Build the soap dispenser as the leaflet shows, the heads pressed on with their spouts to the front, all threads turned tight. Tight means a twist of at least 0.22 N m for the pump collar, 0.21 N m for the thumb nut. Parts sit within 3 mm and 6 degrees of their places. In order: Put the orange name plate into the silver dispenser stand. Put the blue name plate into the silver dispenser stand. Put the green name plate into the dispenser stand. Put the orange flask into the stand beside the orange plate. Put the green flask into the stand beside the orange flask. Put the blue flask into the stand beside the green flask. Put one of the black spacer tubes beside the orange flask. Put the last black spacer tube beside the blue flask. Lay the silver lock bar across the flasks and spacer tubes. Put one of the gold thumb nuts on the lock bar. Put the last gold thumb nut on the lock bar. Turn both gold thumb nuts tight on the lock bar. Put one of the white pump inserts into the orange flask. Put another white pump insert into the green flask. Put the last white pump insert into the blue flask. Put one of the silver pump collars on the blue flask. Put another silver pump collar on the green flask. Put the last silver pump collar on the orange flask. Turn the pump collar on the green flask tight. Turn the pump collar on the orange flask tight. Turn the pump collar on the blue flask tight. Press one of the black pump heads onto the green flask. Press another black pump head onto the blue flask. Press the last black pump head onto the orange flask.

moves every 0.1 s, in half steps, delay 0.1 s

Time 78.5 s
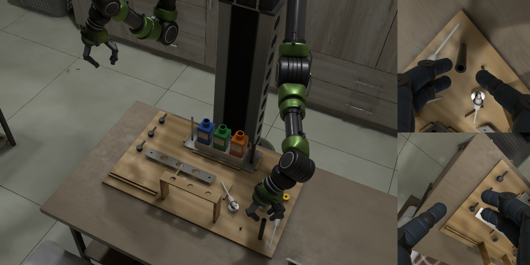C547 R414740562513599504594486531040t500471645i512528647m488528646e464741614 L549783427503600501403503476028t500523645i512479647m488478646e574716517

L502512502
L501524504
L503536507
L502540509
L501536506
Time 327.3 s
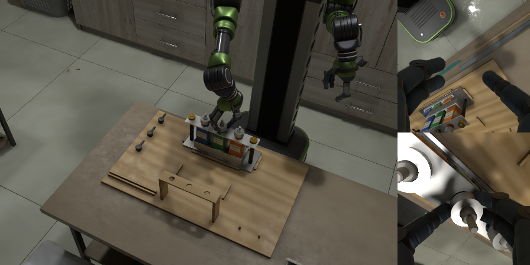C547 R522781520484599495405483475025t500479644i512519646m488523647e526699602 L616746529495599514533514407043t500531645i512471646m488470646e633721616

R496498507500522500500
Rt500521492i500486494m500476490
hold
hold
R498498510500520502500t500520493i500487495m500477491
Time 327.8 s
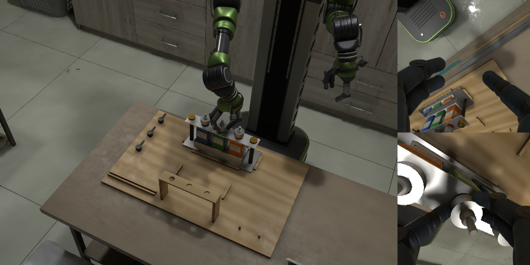C547 R522781520484599497403483483025t500479644i512518646m488523647e525699602 L616746529495599514533514407043t500531645i512471646m488470646e633721616

R498498510500534502500
R498498510500534502500i500488495
hold
R497498512
Rt500519493i500490496
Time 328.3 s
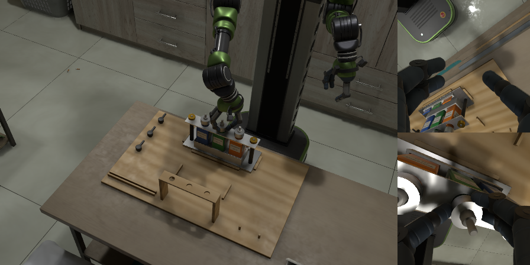C547 R522781520483599499401483498025t500479644i512517645m488524647e526700604 L616746529495599514533514407043t500531645i512471646m488470646e633721616

hold
Rt500514495i500493497m500482493
R497498512500500500500t500505499i500498499m500494498
R497498512500498500500t500499500i500501500m500501500
R497496512500492502500t500498500i500502500m500502500
R497496512502482502500t500497500i500503500m500503500
R499498512502460502500t500497500i500504500m500504500
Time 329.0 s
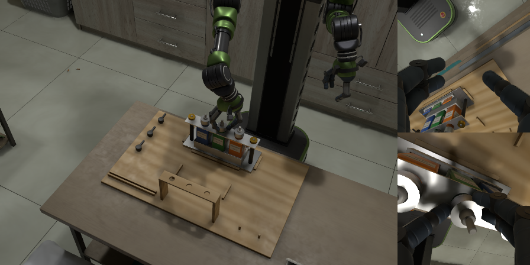C547 R522780520483599498402483492032t500475644i512521646m488527647e526700604 L616746529495599514533514407043t500531645i512471646m488470646e633721616

R498498510500438500500t500494501i500510500
R498500508500424500500t500493501i500510500
R499500506500422500500i500509500
R501502504500444500500t500499500i500503500
R502500502500470500500
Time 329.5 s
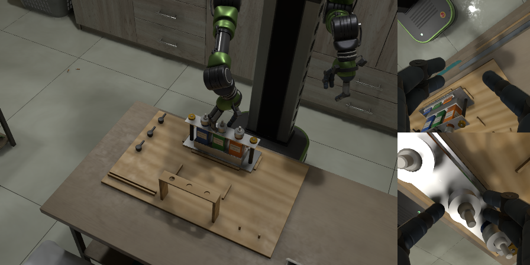C547 R522781521486598490417483447045t500469645i512531646m488530647e526697600 L616746529495599514533514407043t500531645i512471646m488470646e633721616

Rt500501500
Ri500499500
hold
Rt500504500i500497500m500495499
R498498502500502500500t500510500i500490500m500494499
R498498500500504500500t500504501
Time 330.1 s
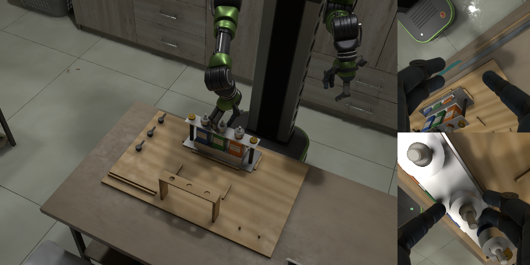C547 R522781521486598490418483446037t500473645i512527646m488527646e526697599 L616746529495599513533514407043t500531645i512471646m488470646e633721616

R498496500500506500500t500504500i500496500m500495500
R500496502500506500500t500499500i500501500m500496500
R500498502500508500500m500496500
R501498504500510500500t500515495i500488497m500491497
R502498502500512500500t500527489i500480493m500483494
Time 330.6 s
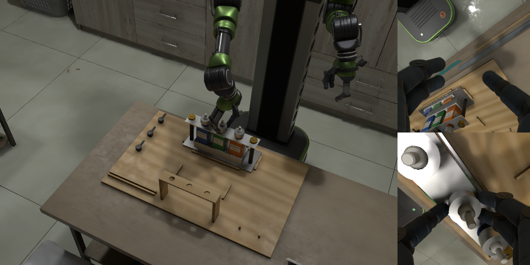C547 R521781521485599491415483451028t500477645i512523646m488521646e526696599 L616746529495599513533514407043t500531645i512471646m488470646e633721616

R500498502500514500500t500520492i500484495m500488495
R500498502500522500500t500518493m500487495
R500496502500528500500t500519493i500483495m500485495
R500496502498524502500t500522491i500481493m500483494
Rt500525489i500479492m500481493
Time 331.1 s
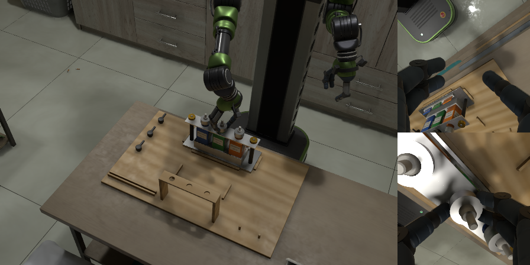C547 R522781521484599494409483463026t500478644i512522646m488521646e526697600 L616746529495599514533514407043t500531645i512471646m488470646e633721616

Rt500527488i500478492m500478492
Rt500528487i500477491m500478491
Rt500527487
R498496500500506500500t500526488i500478492m500479492
R498496500500520500500
R498496500500534500500
R500496500498534500500
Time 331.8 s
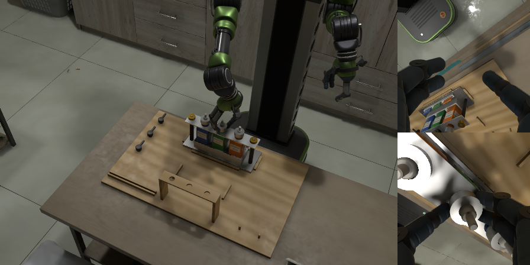C547 R522781521484599495407483469026t500479644i512521646m488522646e526698601 L616746529495599513533514407043t500531645i512471646m488470646e633721616

hold
R498498502
hold
hold
R497498503500502502500t500520493i500484495m500483494 L494500501498490508500
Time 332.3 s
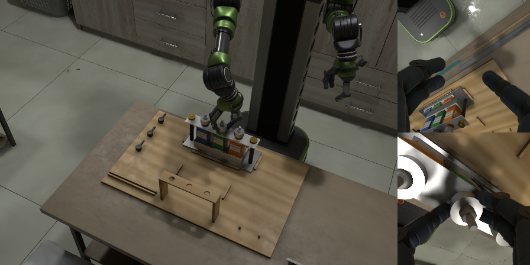C547 R522781521484599496404483478027t500478644i512521646m488522646e525698602 L616746529495599513533514407043t500531645i512471646m488470646e633721616

R497498503500500502500t500507498i500494498m500494498 L486502499499476516500
R498498502500496502500t500499500i500501500m500501500 L474508498497454532500
R498496502500496500500t500498500i500502500m500502500 L462512498497436542500
Rt500498500i500504500m500503500 L452514496499426551500
R499492504500500500500t500497500i500504500m500504500 L446516493503422552500
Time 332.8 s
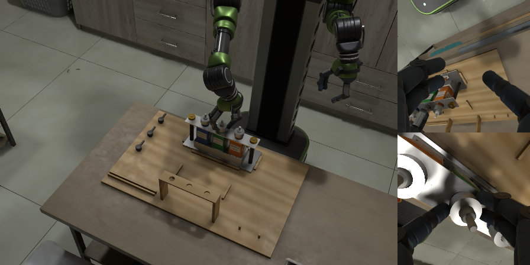C547 R521780520483599496405483475033t500475645i512524646m488525646e525698601 L609748528466594505561526425043t500531645i512471646m488470646e633721618

R501484504t500495500i500506500m500505500 L444516492505422552500
R501472504t500495500 L444518494508422551500
R499448506t500496501m500502500 L442516494510422549500
R494428509500502500500t500499501 L442518494515424546500
R477414520500518500500 L440518493517428545500
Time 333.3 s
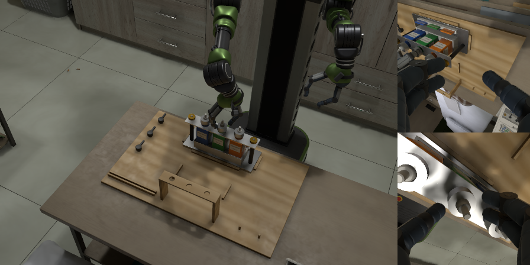C547 R521771521483598496404483476043t500469646i512529646m488529647e526700604 L596752525438576483577556469043t500531645i512471646m488470646e634720622

R458414534500540500500 L440516493517430543500
R436430552500574500500 L440516493518430539500
R420450567500604500500 L440516495521432537500
R410470577500626500500 L440516495523434534500
R405484582500636500500 L438516493525434534500
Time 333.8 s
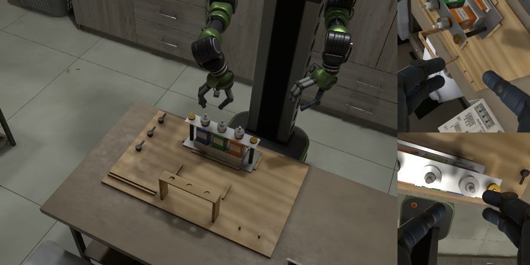C547 R508759531483598505406482529043t500470646i512530646m488529647e522709617 L584755523433563462565575511043t500531645i512471646m488470646e636720624

R402490583500640500500 L438516493526436530500
R402494583500640500500 L439516491529436529500
R402498583500640500500 L439516491529438527500
R403502581500638502500 L439514491531438525500
R405508580500630502500 L439514491532438521500
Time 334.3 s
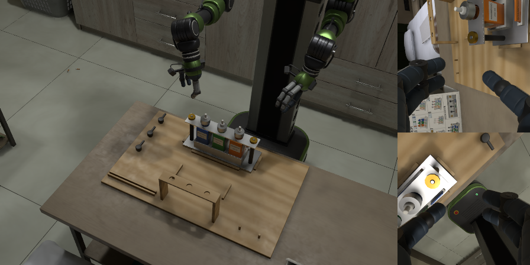C547 R487758549497598517476483596043t500470646i512530646m488529647e521716634 L571758521442560445533579551043t500531645i512471646m488470646e636720619

R410510575500618502500 L439514491535436520500
R430510561500586502500 L439514491535436518500
R450508542500554502500 L439514491537436516500
R475506523500524502500 L437514489540434513500
L437514489543434511500
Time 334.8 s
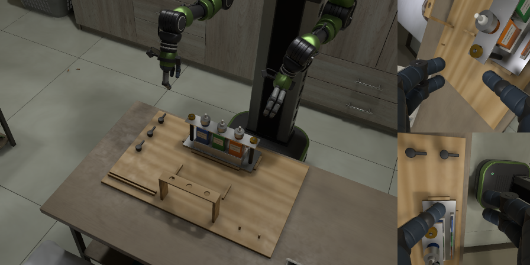C547 R473760561507599516535483592043t500470646i512530646m488529647e521718641 L558762518463570439493564577043t500531645i512471646m488470646e630721609

L437512489545432508500
R502498502502500500500 L439512489546432506500
L437512487549430500500
R502498502 L437512487552428495500
L438512485557426490500
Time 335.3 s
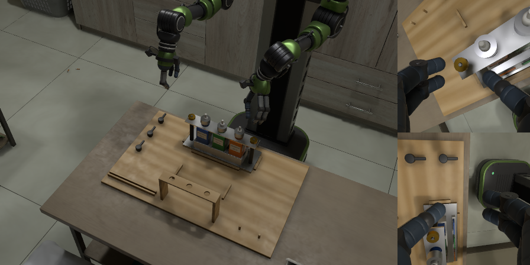C547 R473761561506598516536483592043t500470646i512530646m488529647e521718641 L543766515492590457446533578043t500531645i512471646m488470646e616718592

L442510485559428484500
L455508488553440483500
L469504493540456484500
L486500497525474489500
L496498501
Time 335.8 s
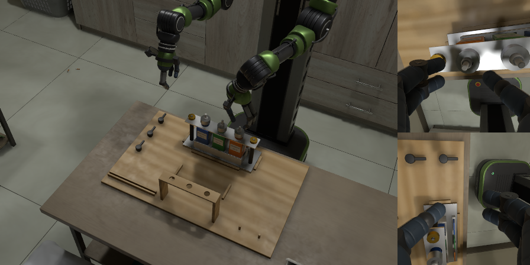C547 R473761561506598516535482592043t500470646i512530646m488529647e521718641 L535768513514598488423518562043t500531645i512471646m488470646e599708575

hold
hold
hold
hold
hold
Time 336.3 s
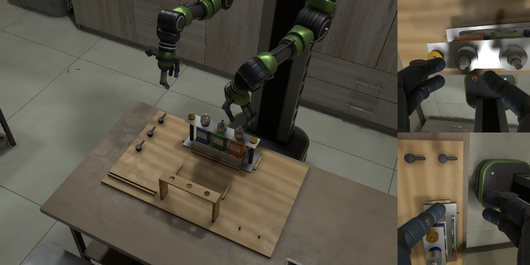C547 R473761561506598516535482592043t500470646i512530646m488529647e521718641 L535768514514598489423518561043t500531645i512471646m488470646e599707574

R502498498
hold
R504498499
hold
hold
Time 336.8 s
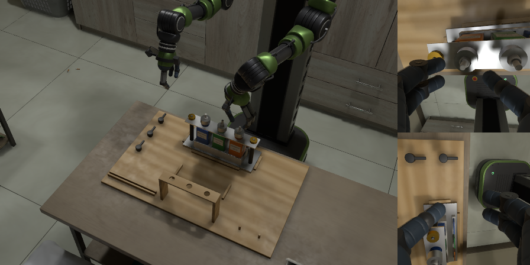C547 R473761560506598516535482592043t500470646i512530646m488529647e521718641 L535768514514598489423518561043t500531645i512471646m488470646e599707574

hold
L502504500
L502512500
L504526501
L504538499
L504546499
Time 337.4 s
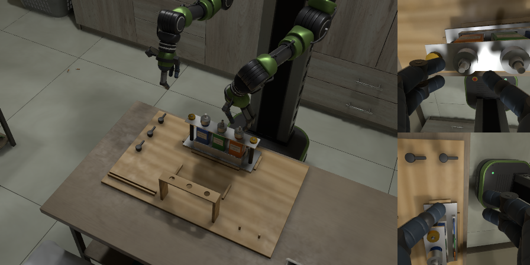C547 R473761560506598516535482592043t500470646i512530646m488529647e521718641 L536773513514598489423518561043t500531645i512471646m488470646e599707574

L504546499
L504538501500500502500
L502526500
L502514500
hold
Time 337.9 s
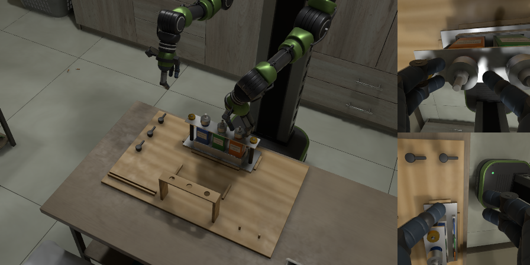C547 R473761560506598516535482592043t500470646i512530646m488529647e521718641 L536779513513598489423517561043t500531645i512471646m488470646e598707573

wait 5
L503496503
hold
hold
hold
L502498502500502500500t500497500i500504500m500504500
L502500502500504500500t500496500
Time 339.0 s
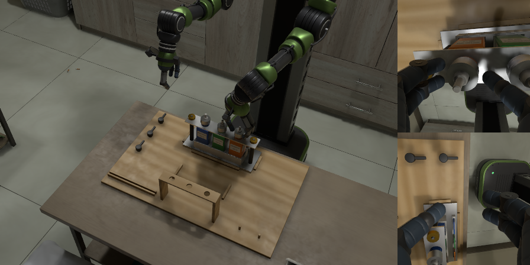C547 R473761560506598516535482592043t500470646i512530646m488529647e521718641 L536779513513598489423517561042t500530645i512471646m488471646e599707573

L502498502500508500500i500504500m500504500
L502498502500512500500t500496500i500504500m500504500
L502498502500522500500t500499500i500500501m500500501
L502500502500540500500t500491498i500507499m500507499
L503500503500572500500t500498500i500502500m500502500
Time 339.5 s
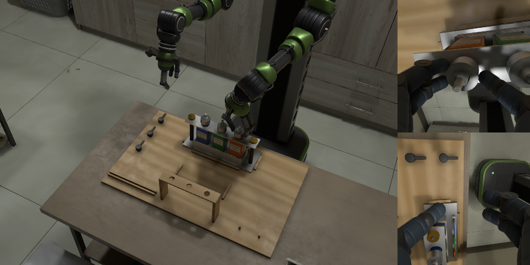C547 R473761560506598516535482592043t500470646i512530646m488529647e521718641 L536779513512598487431517571032t500525645i512476647m488476647e598706572

L505498503500604500500t500492498i500507498m500507498
L505498503500628500500t500484494i500514495m500513496
L505498503500636500500t500481493i500516495m500514495
L506498501500638500500t500485495i500514496m500512497
L506498501500638500500t500487496i500513497m500511497
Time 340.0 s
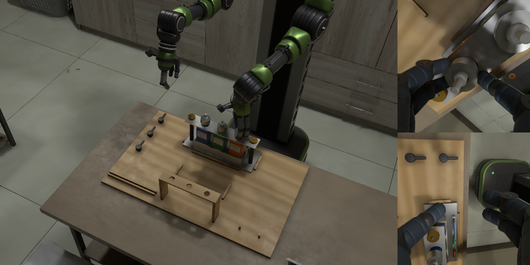C547 R473761560506598516535482592043t500470646i512530646m488529647e521718641 L536780513498598482510518598027t500522644i512477646m488478646e593702568

L504498501500638498500t500488497i500512497m500510497
L504498501500638498500
L504498501500638498500t500489497i500511497m500509497
L504498501500638500500t500490497i500509497m500508498
L502498498500638500500t500491498i500508498m500506498
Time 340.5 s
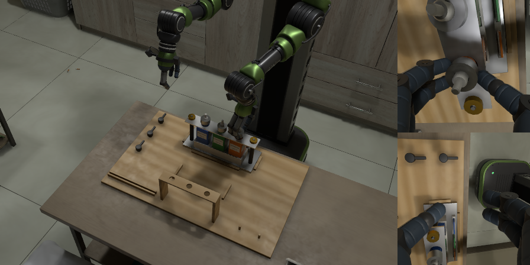C547 R473761560506598516535482592043t500470646i512530646m488529647e521718641 L537780513484598493588518544028t500523644i512477646m488479646e590701569

L502498498498638500500t500492498
L502498498498638500500t500493498i500507498m500505498
L502498500498640500500t500493498m500505499
L502498500500640500500t500494498i500506498m500504499
L500498500500638500500
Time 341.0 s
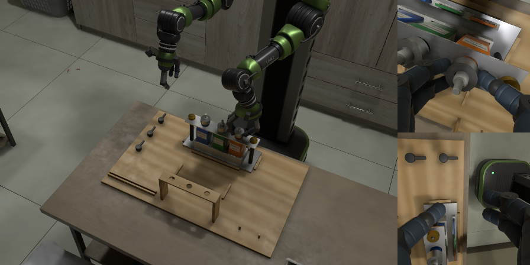C547 R473761560506598516535482592043t500470646i512530646m488529647e521718641 L537780513485598510583518448029t500523645i512477647m488478646e593705575

L500500500500638500500
L500500500498638502500t500492498i500507498m500505498
L500498502498638502500t500491498i500508498m500506498
L500498502498638502500i500509498m500507498
L498498502500638502500
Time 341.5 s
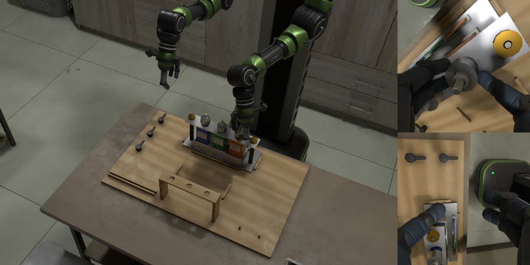C547 R473761560506598516535482592043t500470646i512530646m488529647e521718641 L536780513498598518509518402028t500523644i512477647m488478646e599710579

L500498502500630502500
L500498500500592502500t500492498i500508498m500506499
L502498500498550502500t500493498i500507498m500505499
Lt500494498i500506498m500504499
Lt500494499
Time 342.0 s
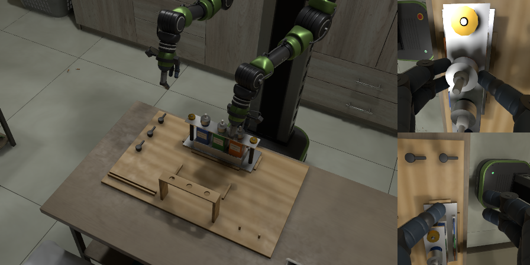C547 R473761560506598516535482592043t500470646i512530646m488529647e521718641 L536780512510599514443517420029t500523645i512477647m488478646e601711580

Lt500495499i500505498m500503499
Lt500496499i500504499m500502499
L502498502500498500500t500498500i500501500m500501500
L503498503500494498500t500501500i500499500m500499500
L504498501500488500500t500502500i500498500m500498500
L504496501500476500500t500503500i500497500m500497500
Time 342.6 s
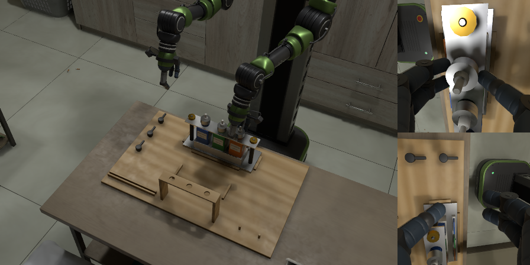C547 R473761560506598516535482592043t500470646i512530646m488529647e521718641 L536780512509599514446517418032t500526645i512475647m488477647e601711580

L504496501502444500500t500504500i500496500m500496500
L504496501502410500500t500505500i500495500m500494500
L504496501500384500500
L506498501500374498500t500502500
L504498501498370500500
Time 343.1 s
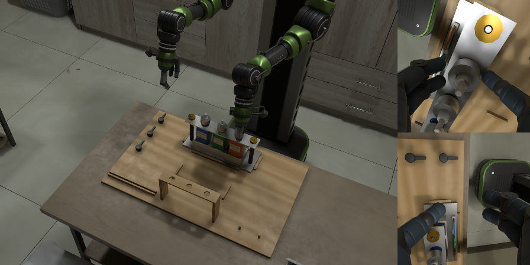C547 R473761560506598516535482592043t500470646i512530646m488529647e521718641 L537779513499598518503518402043t500531645i512471647m488471647e599710579

L504498501500370500500
L503498503498370500500
L505498503500370500500
L505498503500370498500
L503498503500370498500
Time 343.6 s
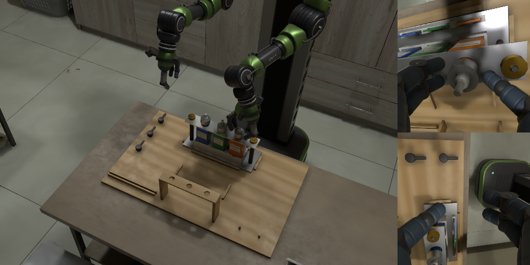C547 R473761560506598516535482592043t500470646i512530646m488529647e521718641 L537779513484598508587518454043t500531645i512470647m488470647e593706575

L503498505500372498500
L503496505500372500500
L503498505500372500500
L501498504502370500500
L501498504502370500500
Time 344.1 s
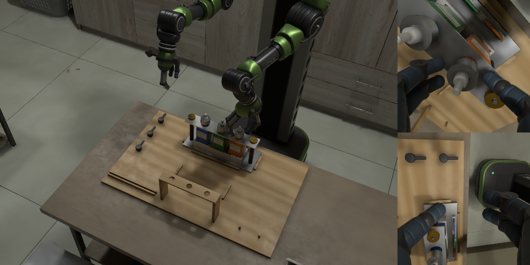C547 R473761560506598516535482592043t500470646i512530646m488529647e521718641 L537779513483598493592518535043t500531645i512470647m488470647e590701570

L501496504502370500500
L501498504500370500500
L502498502500370500500
L500498502500370500500
L500498502502372500500
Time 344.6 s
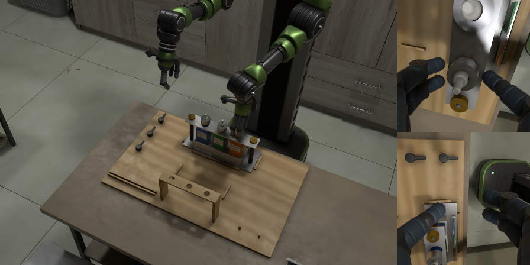C547 R473761560506598516535482592043t500470646i512530646m488529647e521718641 L536779513496598482524518595043t500531645i512470647m488470647e592701568

L500500502502372500500
L500500502502370500500
L500502502500370500500
L498500500500378502500
L500502502500414502500
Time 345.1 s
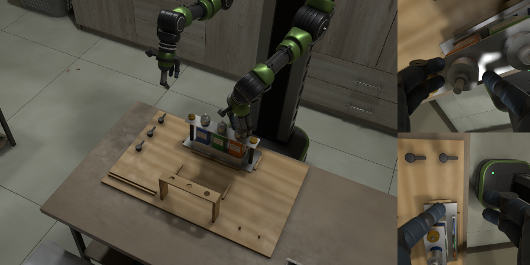C547 R473761560506598516535482592043t500470646i512530646m488529647e521718641 L536780513512598487437518576043t500531645i512470647m488470647e597705571

L502500502500454502500
L503500503
hold
hold
L502498502500502500500t500496500i500505500m500504500
L502498502500504500500m500505500
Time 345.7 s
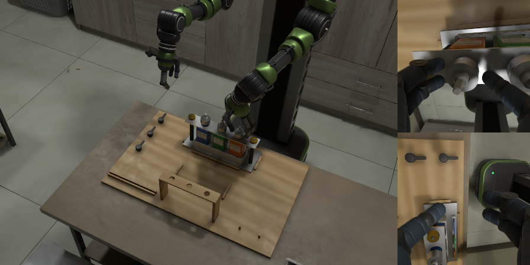C547 R473761560506598516535482592043t500470646i512530646m488529647e521718641 L536780513513599489423517562040t500529645i512472647m488472647e598707573

L502498502500508500500t500496500i500505500m500505500
L502498502500512500500t500496500i500504500m500505500
L502498502500524500500t500492498i500507498m500506498
L502498502500540500500t500498500i500502500m500502500
L503498503498572500500t500495499i500506499m500504499
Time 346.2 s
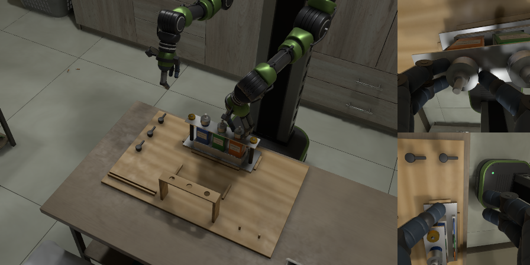C547 R473761560506598516535482592043t500470646i512530646m488529647e521718641 L536780513511599487435517574031t500525645i512476647m488477646e598706572

L505498503498604500500t500488496i500511497m500509498
L505500503500628500500t500483494i500515495m500513496
L505498503500636498500t500486495i500512496m500510497
L505498503500638498500t500488496
L506498501500638500500t500490497i500511497m500508498
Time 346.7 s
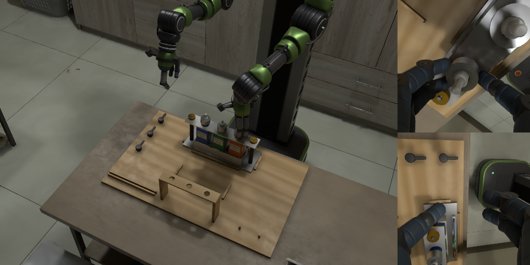C547 R473761560506598516535482592043t500470646i512530646m488529647e521718641 L536780513496598482520518596028t500523644i512477646m488479646e593702569

L506498501502638500500i500510497m500507498
L504498501502638498500t500491498
L504498501500638498500i500509498m500506499
L502498500500638498500t500491498
L504498499500638500500t500492498i500508498
